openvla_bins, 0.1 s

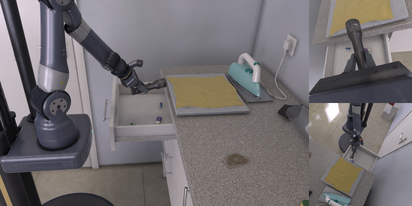R -47 -67 1268, 59 47 65, 29 63 -72, 29. Camera 821, 1 -85 -52

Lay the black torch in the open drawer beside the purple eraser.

119 123 144 127 125 127 0
